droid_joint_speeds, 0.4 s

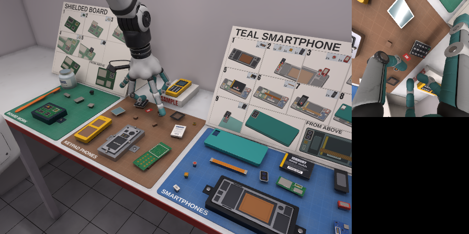R joints 12 46 99 -6 28 27, 622 -127 52, 11 -7 -99, 82 -55 13, 31, tips 0 -25 132, 112 -36 130, 13 18 133, -14 18 133, -112 -36 130. Torso joints 693. Camera -36 -399 472, 78 22 -58, 26 -96 -1

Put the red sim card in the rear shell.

[0.03, 0.20, -0.20, 0.18, 0.20, -0.19, 0.85, 0.000, 0.005, -0.007, -0.005, 0.001, 0.005, -0.004, -0.008, -0.006, 0.008, -0.008, -0.007, 0.005, 0.001, 0.005, 0.000]
